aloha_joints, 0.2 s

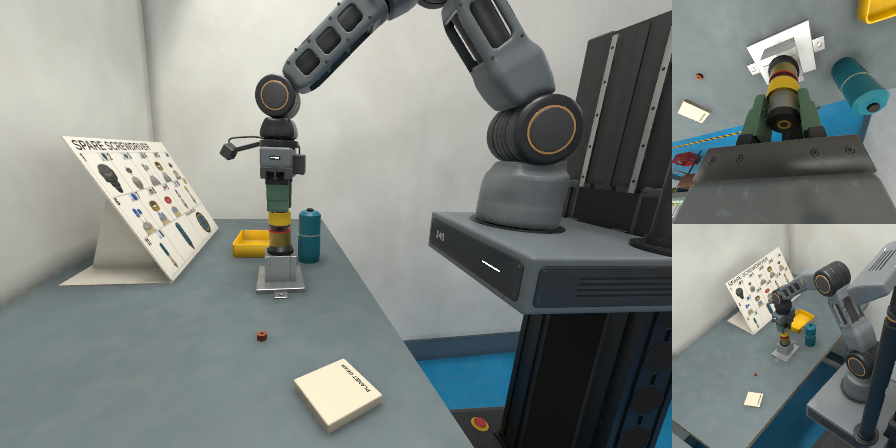R joints 8 30 105 0 45 -3, 505 -65 159, -1 0 -100, -9 -100 0, 34. Torso joints 504. Base. Camera 469 522 259, -12 -97 -23, -99 12 4
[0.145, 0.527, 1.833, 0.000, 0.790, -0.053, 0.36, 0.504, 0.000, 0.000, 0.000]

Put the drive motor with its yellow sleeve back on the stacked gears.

[0.145, 0.533, 1.835, 0.000, 0.782, -0.053, 0.00, 0.504, 0.000, 0.000, 0.000]
